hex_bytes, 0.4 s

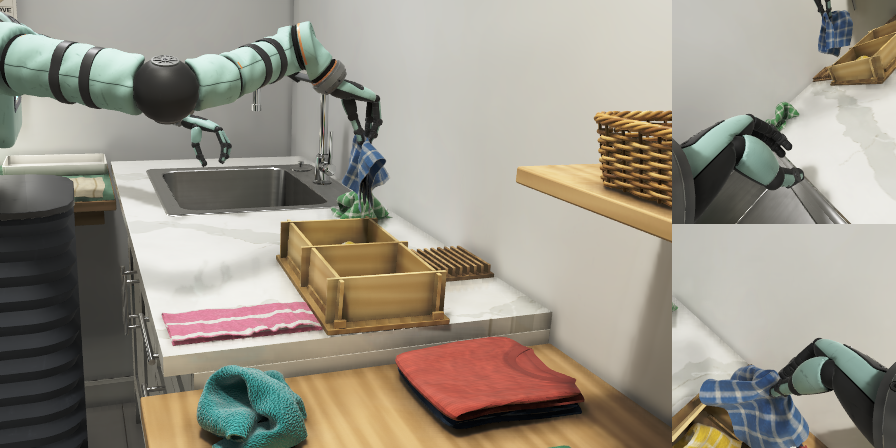R 60 200 1305, 18 98 6, 94 -19 28, 0, tips 10 31 106, 14 43 105, 6 43 108. L -270 315 1632, 21 95 -23, -98 20 -5, 27, tips 12 -19 105, 18 -58 105, 3 -58 105. Base. Camera 443, 1 27 96, 100 -3 0

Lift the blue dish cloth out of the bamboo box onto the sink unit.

9677986C38297FB808FE280080080080080080080080080082F7377FC814ACE753AC6800800800800800800800800800800800800
